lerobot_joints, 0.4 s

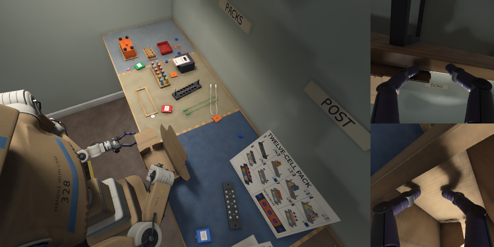R joints 59 7 -75 70 -66 -31 -11, 421 -32 867, 18 26 -95, -84 54 -1, 36, tips 0 -28 144, 0 24 144. L joints -10 19 -62 71 67 9 -39, 344 256 833, 99 5 -14, -8 97 -24, 46, tips 0 31 146, 0 -31 147. Torso joints 602. Base. Camera 382 -319 1869, 24 44 -86, 90 -43 3
{"right_j1.pos": 58.8, "right_j2.pos": 7.4, "right_j3.pos": -75.4, "right_j4.pos": 69.9, "right_j5.pos": -65.9, "right_j6.pos": -31.3, "right_j7.pos": -11.4, "right_grip.pos": 28, "right_thumb_x.pos": 0.0, "right_thumb_y.pos": -28.0, "right_thumb_z.pos": 144.4, "right_index_x.pos": 0.0, "right_index_y.pos": 24.2, "right_index_z.pos": 144.3, "left_j1.pos": -9.7, "left_j2.pos": 19.2, "left_j3.pos": -61.9, "left_j4.pos": 71.0, "left_j5.pos": 66.5, "left_j6.pos": 8.8, "left_j7.pos": -39.0, "left_grip.pos": 36, "left_thumb_x.pos": 0.0, "left_thumb_y.pos": 31.4, "left_thumb_z.pos": 146.2, "left_index_x.pos": 0.0, "left_index_y.pos": -31.1, "left_index_z.pos": 146.6, "t1.pos": 602.5, "forward.pos": 0.0, "left.pos": 0.0, "turn_left.pos": 0.0}

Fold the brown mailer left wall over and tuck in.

{"right_j1.pos": 58.0, "right_j2.pos": 7.3, "right_j3.pos": -76.1, "right_j4.pos": 69.1, "right_j5.pos": -64.6, "right_j6.pos": -31.1, "right_j7.pos": -12.5, "right_grip.pos": 37, "right_thumb_x.pos": 0.0, "right_thumb_y.pos": -33.8, "right_thumb_z.pos": 147.0, "right_index_x.pos": 0.0, "right_index_y.pos": 30.8, "right_index_z.pos": 146.4, "left_j1.pos": -9.5, "left_j2.pos": 19.4, "left_j3.pos": -61.8, "left_j4.pos": 71.1, "left_j5.pos": 66.4, "left_j6.pos": 8.7, "left_j7.pos": -39.0, "left_grip.pos": 37, "left_thumb_x.pos": 0.0, "left_thumb_y.pos": 31.5, "left_thumb_z.pos": 146.2, "left_index_x.pos": 0.0, "left_index_y.pos": -31.3, "left_index_z.pos": 146.5, "t1.pos": 602.0, "forward.pos": 0.2, "left.pos": -0.1, "turn_left.pos": 0.0}
